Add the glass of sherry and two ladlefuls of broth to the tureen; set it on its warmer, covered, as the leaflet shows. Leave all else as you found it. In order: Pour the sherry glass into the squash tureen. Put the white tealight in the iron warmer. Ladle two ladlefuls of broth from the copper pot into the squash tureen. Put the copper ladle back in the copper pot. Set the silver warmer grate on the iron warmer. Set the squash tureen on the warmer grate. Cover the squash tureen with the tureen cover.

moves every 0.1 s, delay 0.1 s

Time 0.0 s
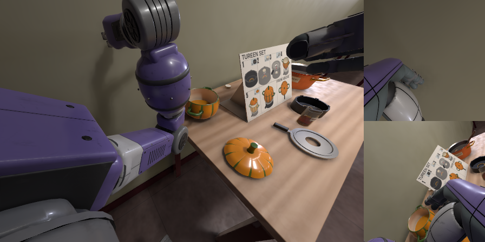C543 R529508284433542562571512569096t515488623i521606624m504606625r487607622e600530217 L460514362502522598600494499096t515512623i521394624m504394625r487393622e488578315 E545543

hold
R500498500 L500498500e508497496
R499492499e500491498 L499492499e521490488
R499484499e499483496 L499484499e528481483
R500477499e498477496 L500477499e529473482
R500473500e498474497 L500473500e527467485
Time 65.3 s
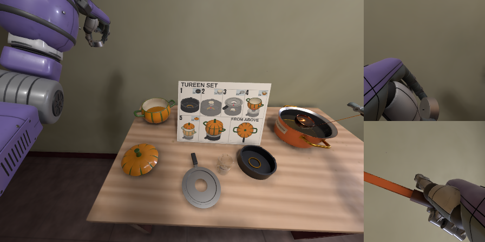C543 R668559337568500574436451559000t565596579i523542557m505544552r488543553e623541225 L418523385449583523461501408020t515478624i515431625m506455563r490457555e421534302 E505543

hold
hold
hold
hold
hold
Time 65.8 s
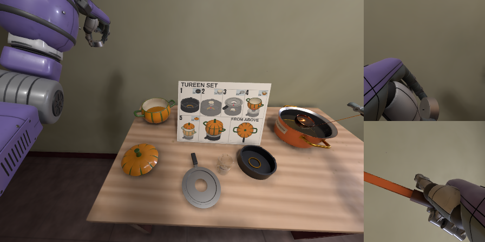C543 R668559337568500574436451559000t565596579i523542557m505544552r488543553e623541225 L418523385449583523461501408020t515478624i515431625m506455563r490457555e421534302 E505543

hold
hold
hold
R499498500500501501500
R499496500500502501500
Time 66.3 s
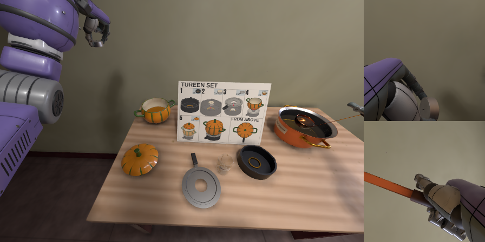C543 R668559337568500574436451559000t565596579i523542557m505544552r488543553e623541225 L418523385449583523461501408020t515478624i515431625m506455563r490457555e421534302 E505543

R497491500499504500500
R494487501498506500500
R490482501497508500500
R486478501496510499500
R483473502496512499500
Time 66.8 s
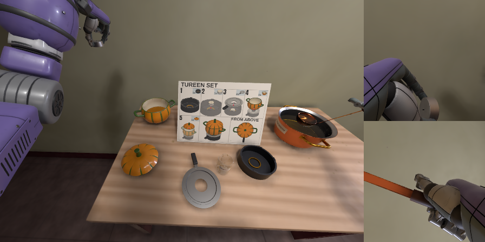C543 R665552337576502565442455568000t565596579i523542557m505544552r488543553e623535221 L418523385449583523461501408020t515478624i515431625m506455563r490457555e421534302 E505543

R481471503495512499500
R479472503495510499500
R477473502496509499500r500501498
R475475501497506500500
R474478500498503501500
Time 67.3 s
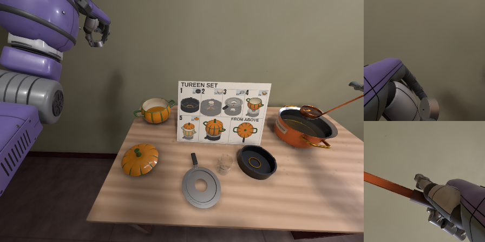C543 R655539338586505551455462581000t565596579i523542557m505544552r488543553e623533220 L418523385449583523461501408020t515478624i515431625m506455563r490457555e421534302 E505543

R472478499499500501500
R470478498
R467477498500497501500
R465476498500496501500
R462474499500496501500
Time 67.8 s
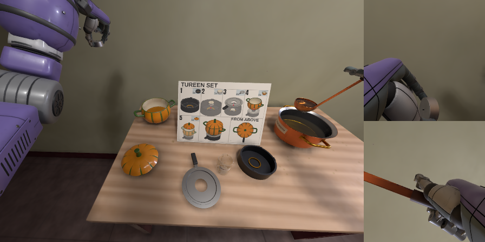C543 R637526337586508551455464582000t565596579i523542557m505544552r488543553e623532220 L418523385449583523461501408020t515478624i515431625m506455563r490457555e421534302 E505543

R460473500501496501500
R459473501501496501500
R458473502500496501500e499505522
R456472503500496501500e498504529
R456473504501496500500e496503532
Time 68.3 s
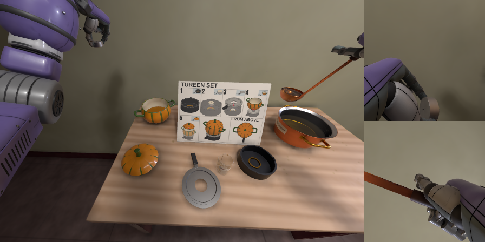C543 R615512338582509557449464578000t565596579i523542557m505544552r488543553e623535230 L418524385449583523461502408020t515478624i515431625m506455563r490457555e421534302 E505543

R456474506501495500500
R457473506501495501500
R457475507501496501500
R456475509501495500500
R457477510500495500500
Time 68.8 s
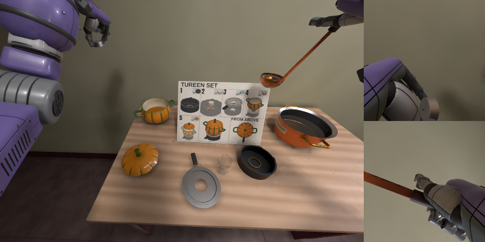C543 R593499341577509563443463574000t565596579i523542557m505544552r488543553e618535247 L418523385449583523461501408020t515478624i515431625m506455563r490457555e421534302 E505543

R456476511501495500500e479490541
R455478513501495501500e476486539
R456480514500494501500
R456482515501494500500
R455484517501494500500
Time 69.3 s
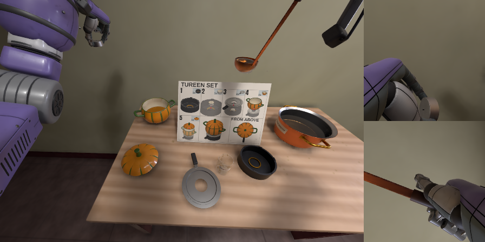C543 R566486349570509571436464567000t565596579i523542557m505544552r488543553e603528273 L418523385449583523461501408020t515478624i515431625m506455563r490457555e421534302 E505543

R455486519501493501500
R456489520501493501500
R456493521501493501500e472492521
R456496522501492501500
R457501523501492501500
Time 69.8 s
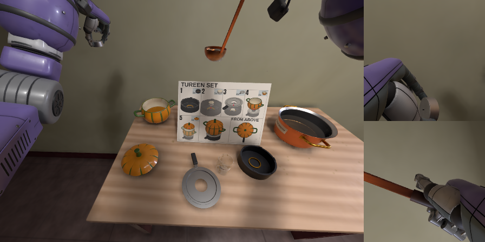C543 R541480360560509579428463559000t565596579i523542557m505544552r488543553e586523286 L418523385449583523461501408020t515478624i515431625m506455563r490457555e421534302 E505543

R457506524501492501500
R458514525501492501500
R460518525501492501500
R462524524501492501500
R464529522501491501500e481516508
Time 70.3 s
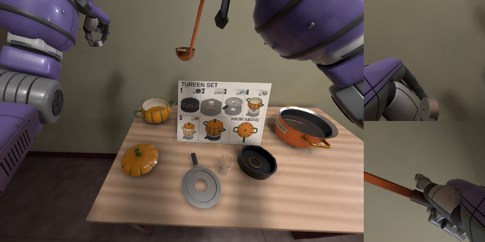C543 R520485372550509586422462549000t565596579i523542557m505544552r488543553e574526293 L418523385449583523461501408020t515478624i515431625m506455563r490457555e421534302 E505543

R467534521501492500500e486518505
R470537520501492500500
R472540518501493501500
R475541515501493501500
R478542513500494500500
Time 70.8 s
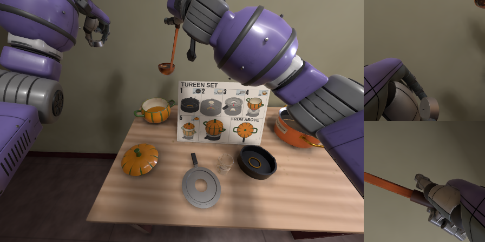C543 R500507385536508593415461536000t565596579i523542557m505544552r488543553e563540296 L418523385449583523461501408020t515478624i515431625m506455563r490457555e421534302 E505543

R481540511500495500500
R482540510500495500500
R485537508500495501500e491520498
R487533506500496501500
R490528505500497500500
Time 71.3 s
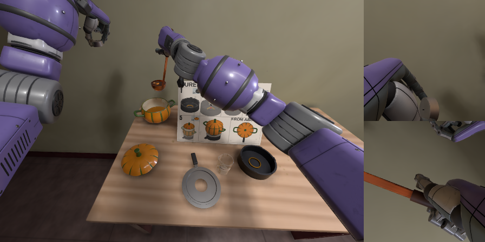C543 R491527391527508596412462529000t565596579i523542557m505544552r488543553e558550295 L418523385449583523461501408020t515478624i515431625m506455563r490457555e421534302 E505543

R491523504500497500500
R493518503
R496513502500499501500
R497508501500499501500
R497505500500499500500
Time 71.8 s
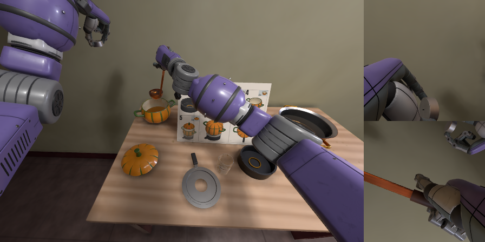C543 R486539393524508597411462525000t565596579i523542557m505544552r488543553e554557294 L418523385449583523461501408020t515478624i515431625m506455563r490457555e421534302 E505543

R498501500
hold
hold
hold
hold
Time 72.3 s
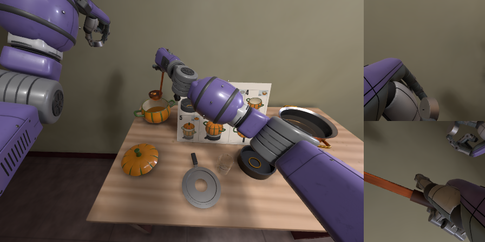C543 R485540393523508597410463524000t565596579i523542557m505544552r488543553e554557294 L418523385449583523461501408020t515478624i515431625m506455563r490457555e421534302 E505543

R499499499501500499500
R496499497501500498500
R493499495503500496500
R489499493505500494500
R486500491505500493500
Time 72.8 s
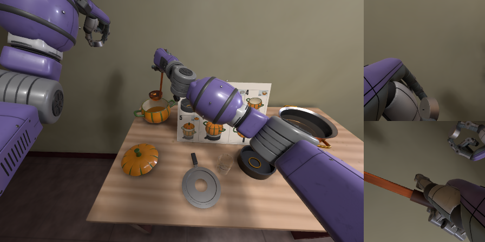C543 R484540392523505597409466523000t565596579i523542557m505544552r488543553e553557294 L418523385449583523461501408020t515478624i515431625m506455563r490457555e421534302 E505543

R483500489506500491500
R481500487507500490500
R481500487507500490500e494498501
R481502487507500489500
R481503488508500489500
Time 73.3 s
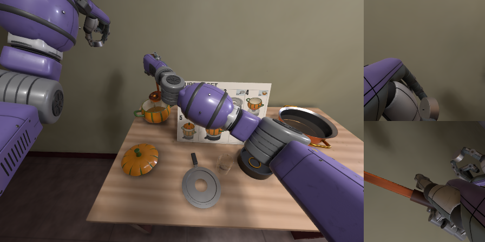C543 R474540385522488597404482520000t565596579i523542557m505544552r488543553e549557295 L418523385449583523461501408020t515478624i515431625m506455563r490457555e421534302 E505543

R480505487508500489500
R481506487507500489500
R479506486507500489500
R478507486508500488500
R478509486509500488500e490497500
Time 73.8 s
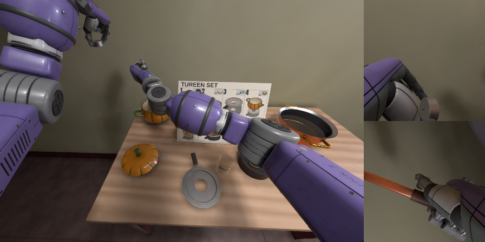C543 R463542379518471594402499519000t565596579i523542557m505544552r488543553e544558294 L418523385449583523461501408020t515478624i515431625m506455563r490457555e421534302 E505543

R479511486509500488500e490495501
R480512486508500487500
R479513486508500487500
R479514487509500487500
R480515488509500487500
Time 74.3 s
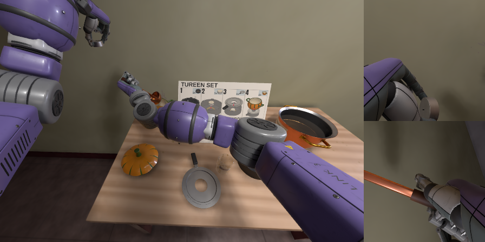C543 R450548370508452587405521521000t564596579i523542557m505544552r488543553e537558294 L418523385449583523461501408020t515478624i515431625m506455563r490457555e421534302 E505543

R481517488509500486500
R482519488509500486500
R482521487509499485500e488515493
R482523488510500485500e488519490
R483526489511500484500e487519489
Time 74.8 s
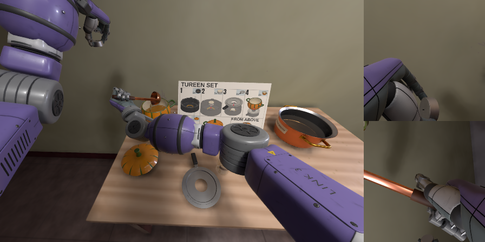C543 R440556364495439579412540525000t564596579i523542557m505544552r488543553e531562292 L418523385449583523461501408020t515478624i515431625m506455563r490457555e421534302 E505543

R484527490511500484500r500501498e488519487
R487528491510500484500e489517488
R488529492510500484500e489515488
R490527493510500485500e490512490
R492524495508500487500e492508492
